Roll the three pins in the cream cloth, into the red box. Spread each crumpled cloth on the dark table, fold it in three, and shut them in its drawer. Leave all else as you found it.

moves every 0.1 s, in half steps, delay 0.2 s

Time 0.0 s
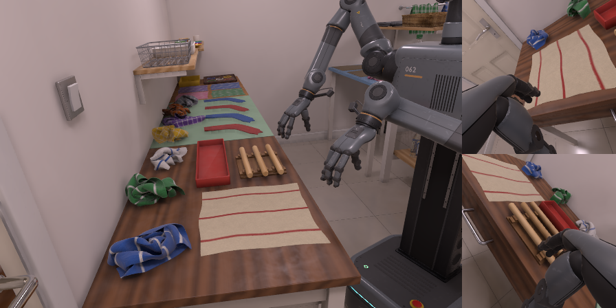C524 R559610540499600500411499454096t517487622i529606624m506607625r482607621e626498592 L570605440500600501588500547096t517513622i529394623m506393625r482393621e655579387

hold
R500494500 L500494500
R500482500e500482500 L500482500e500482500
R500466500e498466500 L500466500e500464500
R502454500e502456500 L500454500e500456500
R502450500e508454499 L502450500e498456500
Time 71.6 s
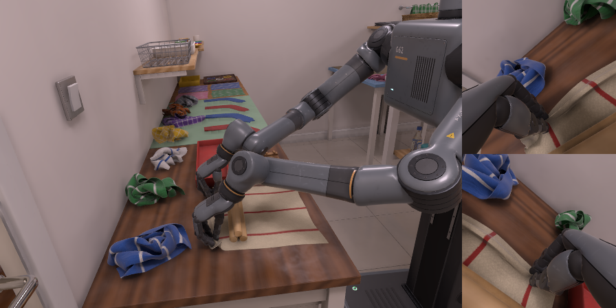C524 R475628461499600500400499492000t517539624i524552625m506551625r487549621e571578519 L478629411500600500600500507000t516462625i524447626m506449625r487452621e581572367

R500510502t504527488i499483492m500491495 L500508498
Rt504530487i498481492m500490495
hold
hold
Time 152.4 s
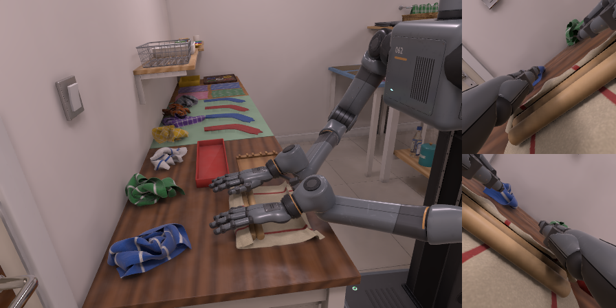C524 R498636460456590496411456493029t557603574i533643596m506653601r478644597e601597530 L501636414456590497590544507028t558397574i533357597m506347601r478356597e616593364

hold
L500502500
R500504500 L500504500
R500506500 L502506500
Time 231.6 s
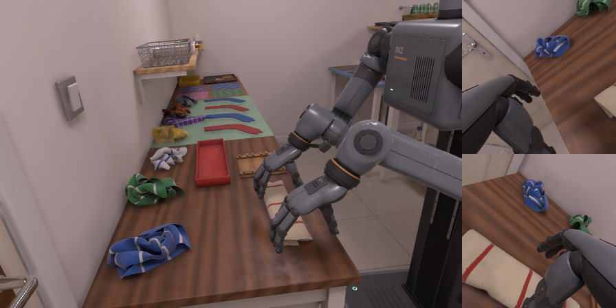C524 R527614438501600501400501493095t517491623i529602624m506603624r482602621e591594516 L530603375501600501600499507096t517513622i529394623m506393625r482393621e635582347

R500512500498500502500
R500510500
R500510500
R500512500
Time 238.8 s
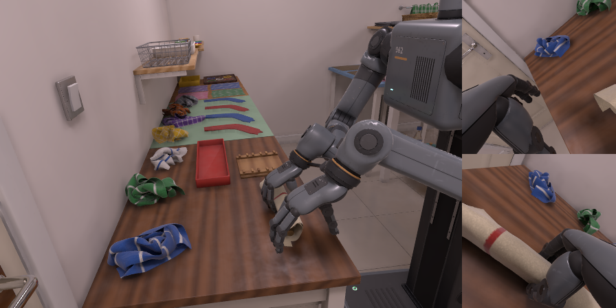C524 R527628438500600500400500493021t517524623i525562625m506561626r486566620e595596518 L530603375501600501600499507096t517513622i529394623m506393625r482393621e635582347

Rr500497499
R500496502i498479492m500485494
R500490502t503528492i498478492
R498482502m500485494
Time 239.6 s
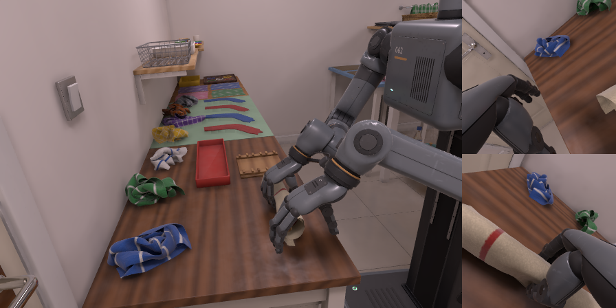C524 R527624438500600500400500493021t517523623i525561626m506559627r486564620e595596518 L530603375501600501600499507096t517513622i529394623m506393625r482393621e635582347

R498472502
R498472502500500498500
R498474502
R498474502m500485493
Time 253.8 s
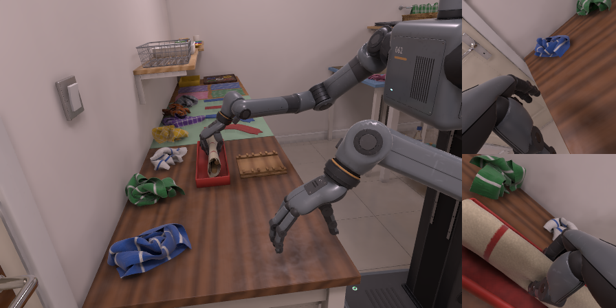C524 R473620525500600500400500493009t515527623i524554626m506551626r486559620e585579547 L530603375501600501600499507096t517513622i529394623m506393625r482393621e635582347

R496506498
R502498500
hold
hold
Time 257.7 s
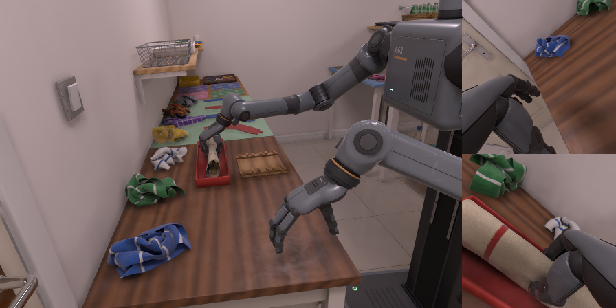C524 R472622525500600500400500493009t514527623i524554626m506550626r486559620e585579547 L530603375501600501600499507096t517513622i529394623m506393625r482393621e635582347

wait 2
R500500500
R498502500
R498504500
R498506500498500498500
R500498500500500500500
hold
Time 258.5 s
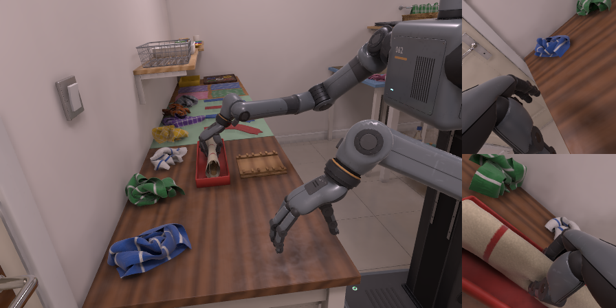C524 R472622525500600500400500493009t514527623i524554626m506550626r486559620e584579546 L530603375501600501600499507096t517513622i529394623m506393625r482393621e635582347

R500500500500500500500
hold
hold
hold
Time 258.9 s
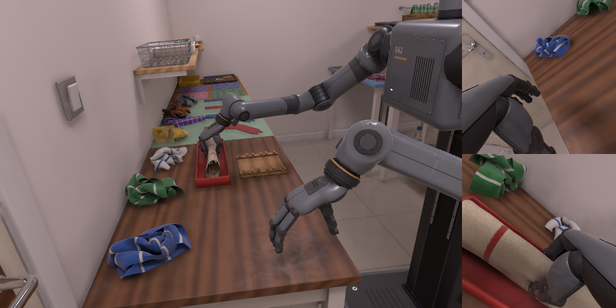C524 R472622525500600500400500493009t514527623i524554626m506550626r486559620e584579546 L530603375501600501600499507096t517513622i529394623m506393625r482393621e635582347

hold
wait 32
R500500500500500496500
R500500500500500492500
R498500500500500490500
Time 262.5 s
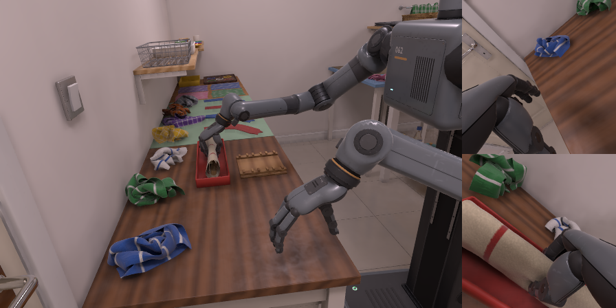C524 R472622525500600500400500493009t514527623i524554626m506550626r486559620e584579546 L530603375501600501600499507096t517513622i529394623m506393625r482393621e635582347

R496500500501500488500
R496500500501500486500
R496500500501500486500
R496500500503500488500
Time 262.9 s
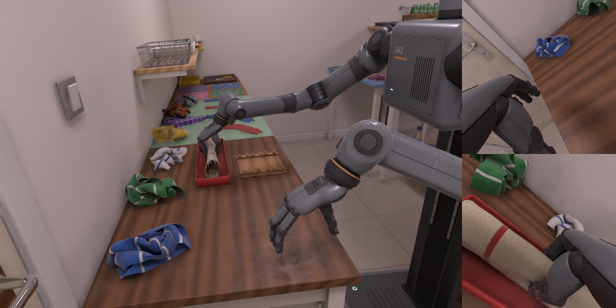C524 R472622525507600500401507493009t514527623i524554626m506550626r486559620e581576545 L530603375501600501600499507096t517513622i529394623m506393625r482393621e635582347

R496500500503500488500
R496498500500500490500
R498498500500500492500
R500498500
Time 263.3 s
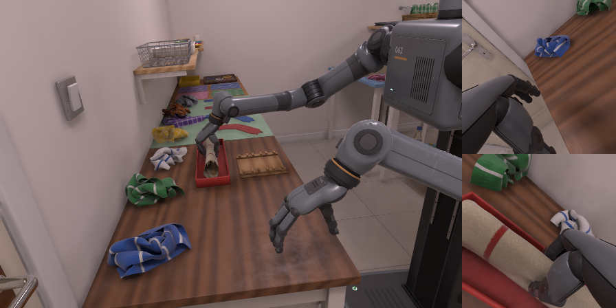C524 R471623525517599501402517493009t514527623i524554626m506550626r486559620e576573542 L530603375501600501600499507096t517513622i529394623m506393625r482393621e635582347

R500498500500500498500
hold
hold
R500498498
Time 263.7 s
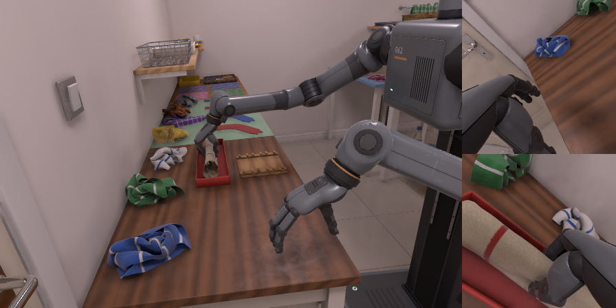C524 R471623525521598501402521493009t514527623i524554626m506550626r486559620e574572541 L530603375501600501600499507096t517513622i529394623m506393625r482393621e635582347

hold
Rt505526492i499483493m500492495r500499500
Rt504513497i500498498m500505498r500505500
Rt503501500i501511500m500513499r499509501
Rt502497501i501515500m500516499r499509501
Rt501494501i502516499m500515499
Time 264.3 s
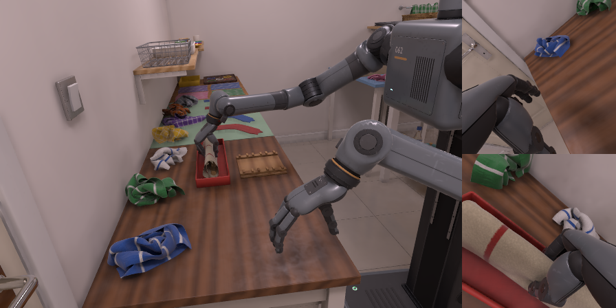C524 R471623525521598501402521493010t515528623i524554626m506552626r486560620e573572540 L530603375501600501600499507096t517513622i529394623m506393625r482393621e635582347

Rt501495500i501507498m500510498
Rt500498500i500502499m500503499
Ri500498500m500499500r500500499
Rt500504500i500501501m500501501r500498499
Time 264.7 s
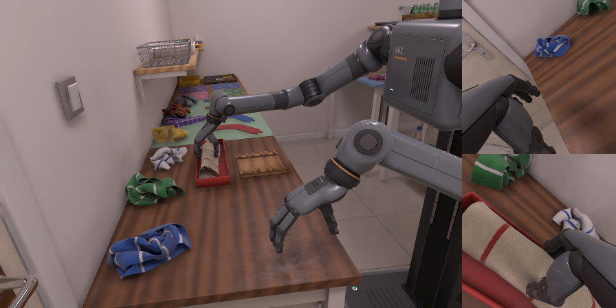C524 R471622525521598501402521493030t517524624i526571625m506571624r485569621e573572540 L530603375501600501600499507096t517513622i529394623m506393625r482393621e635582347

Rt500511498i500498499m500500501r500498500
Rt501516496i500494498m500498499
Rt501512497r500499500
Rt501505499i500497500r500499500
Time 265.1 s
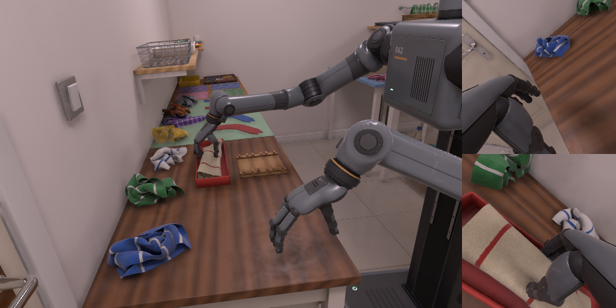C524 R471622525521598501402521493027t517528623i526570625m506572625r486568621e573572540 L530603375501600501600499507096t517513622i529394623m506393625r482393621e635582347

Rt500499501i500500501
R500500500t500497501m500501501r500498500
Rm500500501r500498500
Rt500498501r500498500
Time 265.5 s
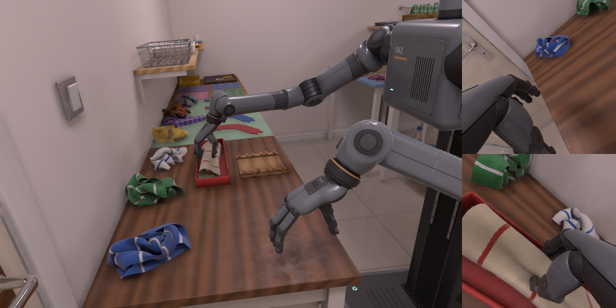C524 R471622525521598501402521493017t517535622i525568624m506569623r486567621e573572540 L530603375501600501600499507096t517513622i529394623m506393625r482393621e635582347

Rt500498501i500501500
hold
Rr500499500
Rt500499500
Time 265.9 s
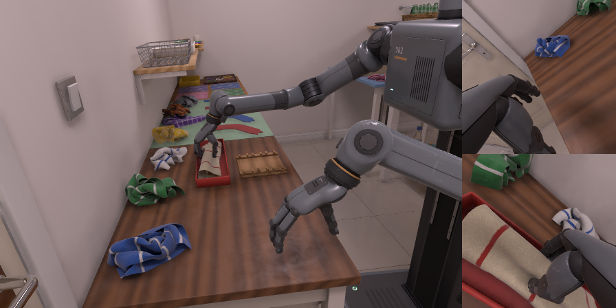C524 R471622525521598501402521493021t517532623i525568625m506570624r486565621e573571540 L530603375501600501600499507096t517513622i529394623m506393625r482393621e635582347

hold
R500502500
R500504502
hold
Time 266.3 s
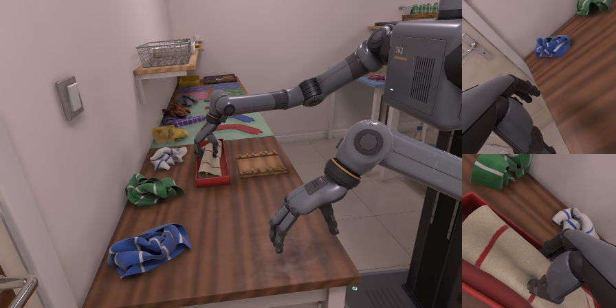C524 R471622525521598501402521493022t517531623i526569625m506569624r486564621e573571540 L530603375501600501600499507096t517513622i529394623m506393625r482393621e635582347

hold
hold
hold
hold
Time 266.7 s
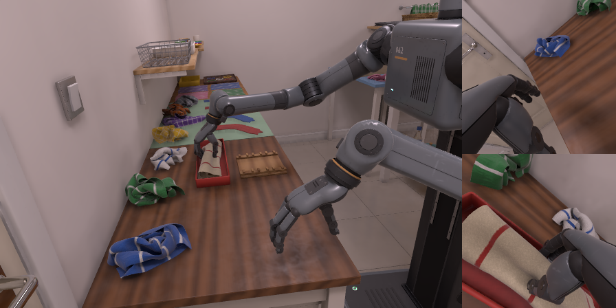C524 R471622525521598501402521493023t518530623i526569625m506569624r486564621e573571540 L530603375501600501600499507096t517513622i529394623m506393625r482393621e635582347

hold
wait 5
Rt499499500m500501500
R500502500t499493500i500504500m500504500r499506500
Rt499487500i501509500m500508500r499511500
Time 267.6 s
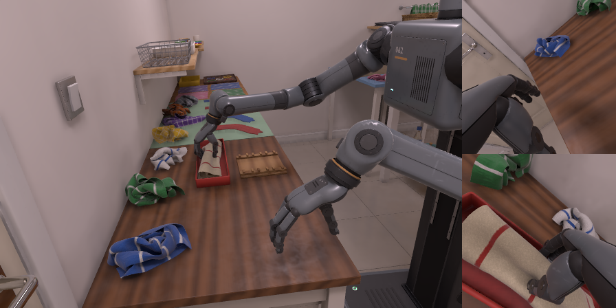C524 R471622525521598501402521493023t518530623i526569625m506569624r486564621e573571540 L530603375501600501600499507096t517513622i529394623m506393625r482393621e635582347

R498500500t500485500i501510500m500509500r499511500
R498496500m500509500r499510500
R496494500m500508500
hold
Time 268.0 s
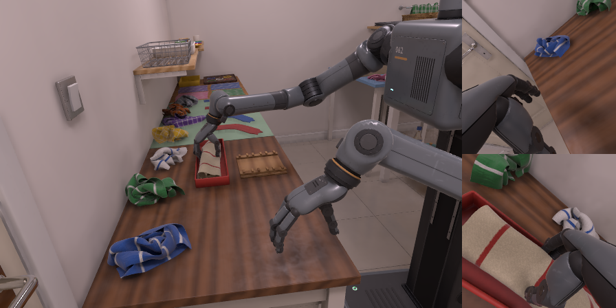C524 R471622525521598501402521493044t517517623i526578625m506576624r485575621e573571540 L530603375501600501600499507096t517513622i529394623m506393625r482393621e635582347

R496496500m500505501
Rm500504501
R498496500m500504501
R498498500
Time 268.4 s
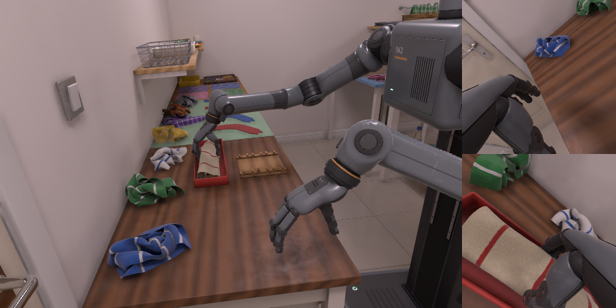C524 R470621525521598501402521493050t517514623i527580625m506581624r484580621e573571540 L530603375501600501600499507096t517513622i529394623m506393625r482393621e635582347

R498498500
Rm500502500
hold
hold
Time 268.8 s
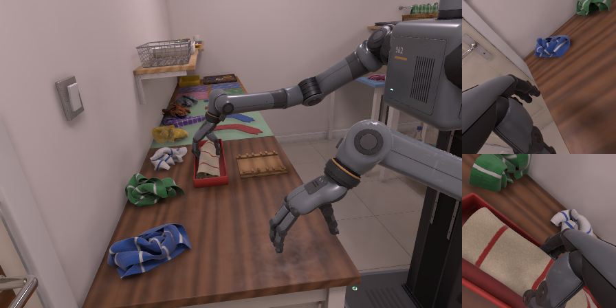C524 R470621525521598501402521493051t517513623i527580625m506581625r484580621e573571540 L530603375501600501600499507096t517513622i529394623m506393625r482393621e635582347

Rm500501500
hold
hold
Rm500499500
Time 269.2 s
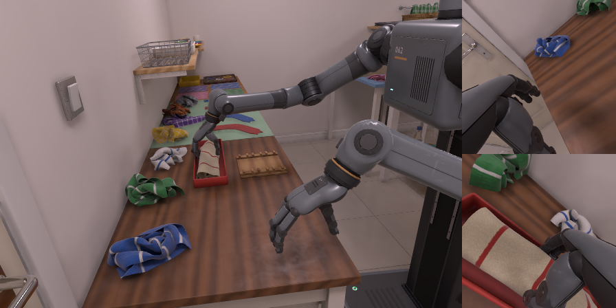C524 R470621525521598501402521493051t517513623i527580625m506582625r484580621e573571540 L530603375501600501600499507096t517513622i529394623m506393625r482393621e635582347

hold
hold
Rm500499500
R500498500
hold
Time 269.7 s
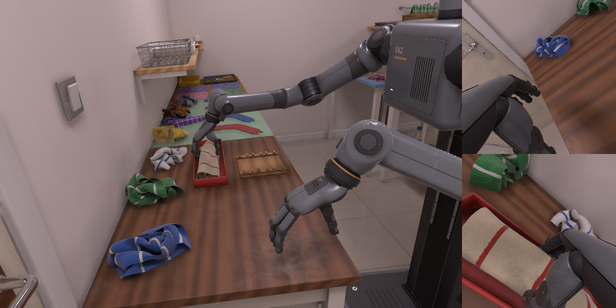C524 R470621525521598501402521493051t517513623i527580625m506581625r484580621e572571540 L530603375501600501600499507096t517513622i529394623m506393625r482393621e635582347

hold
R500500500
hold
hold
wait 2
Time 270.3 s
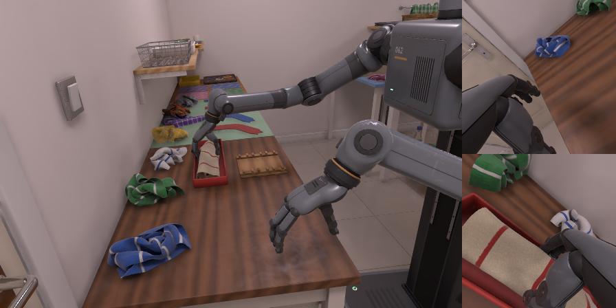C524 R470621525521598501402521493051t517513623i527580625m506581625r484580621e572571540 L530603375501600501600499507096t517513622i529394623m506393625r482393621e635582347

hold
hold
hold
hold
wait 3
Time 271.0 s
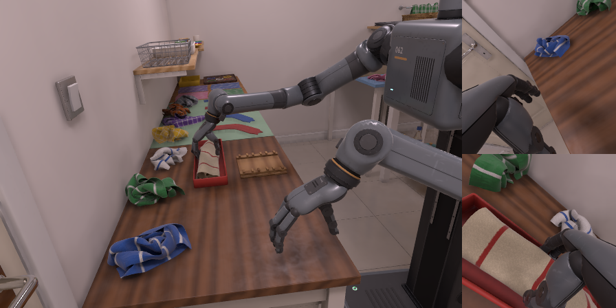C524 R470621525521598501402521493051t517513623i527580625m506581625r484580621e572571540 L530603375501600501600499507096t517513622i529394623m506393625r482393621e635582347

hold
hold
hold
hold
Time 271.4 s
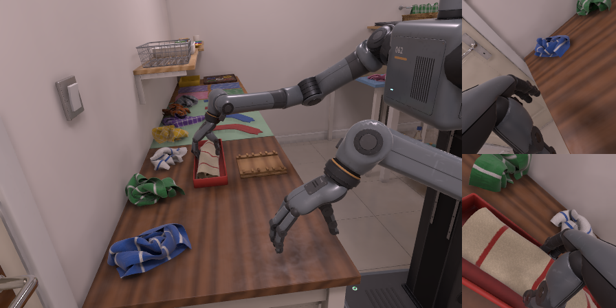C524 R470621525521598501402521493051t517513623i527580625m506581625r484580621e572571540 L530603375501600501600499507096t517513622i529394623m506393625r482393621e635582347

hold
hold
hold
hold
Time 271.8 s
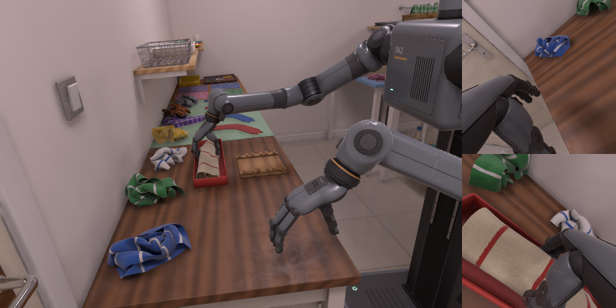C524 R470621525521598501402521493051t517513623i527580625m506581625r484580621e572571540 L530603375501600501600499507096t517513622i529394623m506393625r482393621e635582347

hold
hold
hold
hold
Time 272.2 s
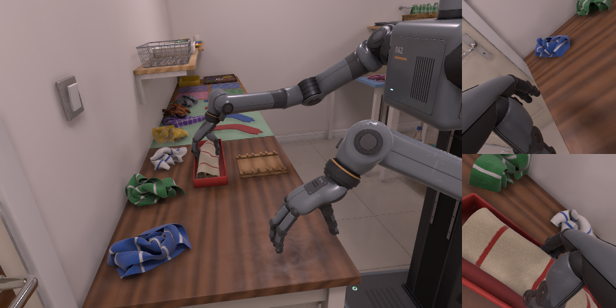C524 R470621525521598501402521493051t517513623i527580625m506581625r484580621e572571540 L530603375501600501600499507096t517513622i529394623m506393625r482393621e635582347

hold
hold
hold
hold
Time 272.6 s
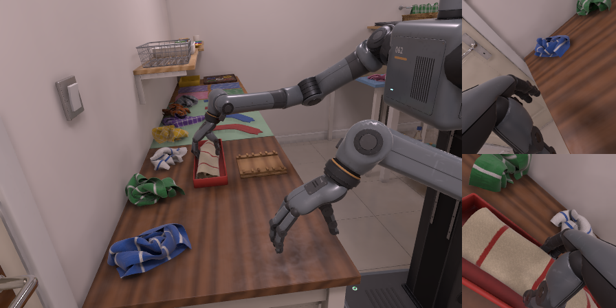C524 R470621525521598501402521493051t517513623i527580625m506581625r484580621e572571540 L530603375501600501600499507096t517513622i529394623m506393625r482393621e635582347

hold
R500498500500500502500
R500496500
R500494500500500504500
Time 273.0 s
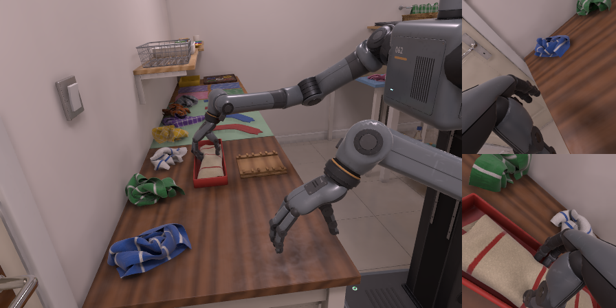C524 R470621525521598501402521493051t517513623i527580625m506581625r484580621e572571540 L530603375501600501600499507096t517513622i529394623m506393625r482393621e635582347

R500494500
R502494500500500504500
R500492500500500506500
R500492500
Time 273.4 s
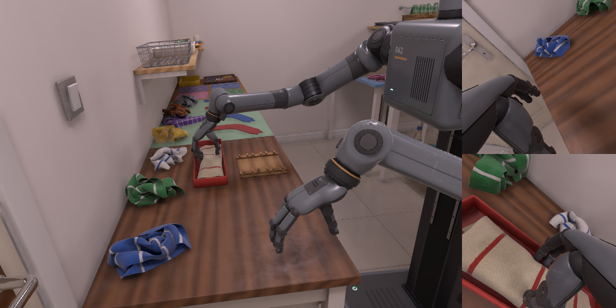C524 R470620525518598501402518493051t517513623i527580625m506581625r484580621e573571541 L530603375501600501600499507096t517513622i529394623m506393625r482393621e635582347

R500494500502500504500
R500496500
R500496500500500502500
hold
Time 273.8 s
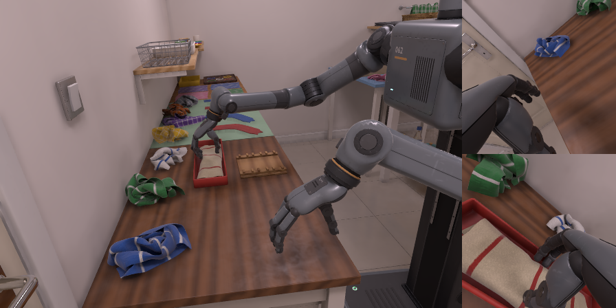C524 R470618525515599502401515493051t517513623i527580625m506581625r484580621e575572542 L530603375501600501600499507096t517513622i529394623m506393625r482393621e635582347

hold
hold
hold
hold
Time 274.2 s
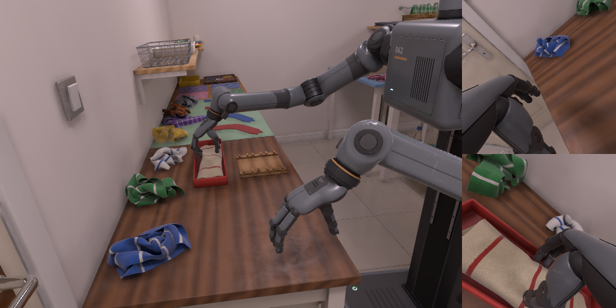C524 R469618525514599502401514493051t517513623i527580625m506581625r484580621e575572542 L530603375501600501600499507096t517513622i529394623m506393625r482393621e635582347

R500498498
hold
hold
hold
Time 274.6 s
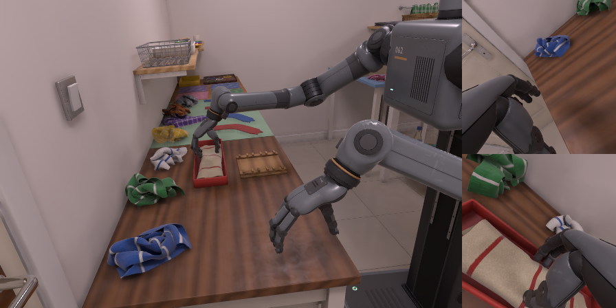C524 R469618525514599502401514493051t517513623i527580625m506581625r484580621e575572542 L530603375501600501600499507096t517513622i529394623m506393625r482393621e635582347

hold
R500498500500500502500t500495500i500505500m500504499r500505500
R498496500500500504500t500489500i501510500m500510499r499511500
R496494502498500506500t500485500i501515500m500515500r499515500
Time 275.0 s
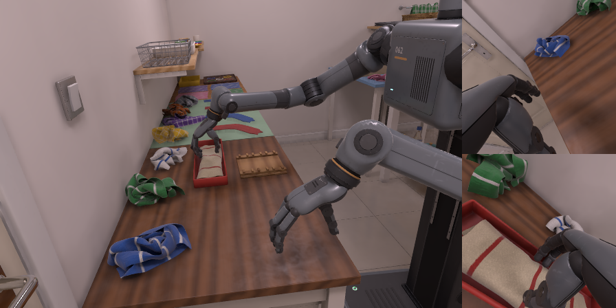C524 R469618525514599502401514493051t517513623i527580625m506581625r484580621e575572542 L530603375501600501600499507096t517513622i529394623m506393625r482393621e635582347

R496492502498500506500t500487500i501512500m500512500r499512500
R496492500500500506500m500507500
R496492500500500506500
R498490500500500506500
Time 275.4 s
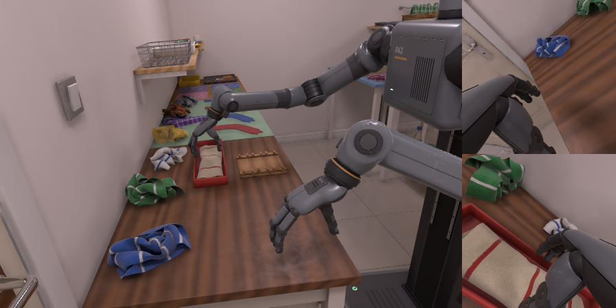C524 R468616525510599501401510493082t517497623i528596625m506596624r483596621e576573543 L530603375501600501600499507096t517513622i529394623m506393625r482393621e635582347

R498488500500500508500
R500488500500500508500
R502486502500500508500
R502484502500500506500
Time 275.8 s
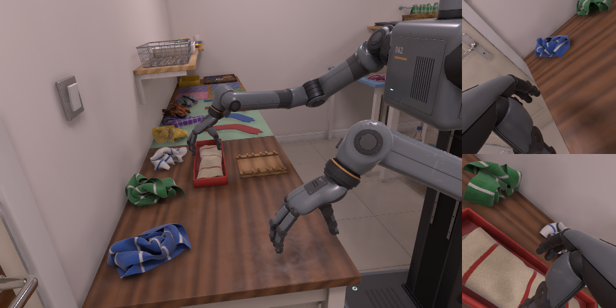C524 R468614525505600500400505493085t517496623i528597625m506597624r483597621e577573544 L530603375501600501600499507096t517513622i529394623m506393625r482393621e635582347

R502484500498500506500
R502482498498500508500
R502482500500500508500
R502482500500500506500
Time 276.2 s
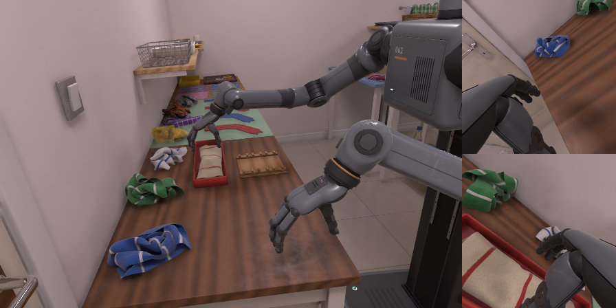C524 R468611525500600500400500493085t517496623i528597625m506597624r483597621e579574546 L530603375501600501600499507096t517513622i529394623m506393625r482393621e635582347

R504482500500500506500
R504482500500500506500
R504482500500500506500
R504482500500500504500
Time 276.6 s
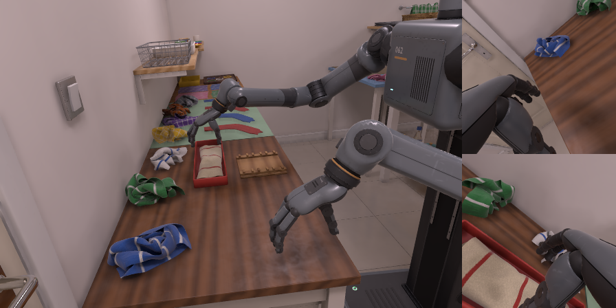C524 R468607525495600500400495493085t517496623i528597625m506597624r483597621e582575548 L530603375501600501600499507096t517513622i529394623m506393625r482393621e635582347

R504486502500500504500
R502492500
hold
hold
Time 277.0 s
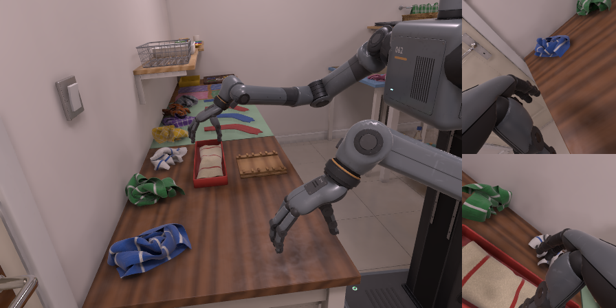C524 R469604525491600499401491493085t517496623i528597625m506597624r483597621e583575549 L530603375501600501600499507096t517513622i529394623m506393625r482393621e635582347

R500500500
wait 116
L480500509500498502500t500492502i499506502m500502500r500503500
L459500520500496504500t500486502i499513502m500508500r501508500
L447500526500496504500t500483501i498516501m500512500r501512500
L441500527500496506500t500488500i499512500m500512500r501512500
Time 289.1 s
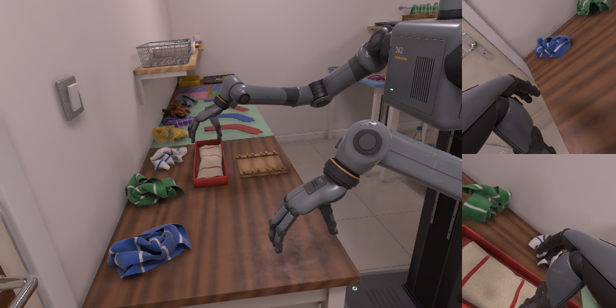C524 R469603525491600499401491493085t517496623i528597625m506597624r483597621e583576549 L528603376501600501600499508096t517511622i529395624m506393625r482394621e633582348

L437500529500494506500t500490500i499510500m500512500r501512500
L435500529500494506500t500494500i499512500m500512500r501512500
L431500531500494508500t500493500m500512500r501512500
L426500533500494508500i500504500m500510500r500505500
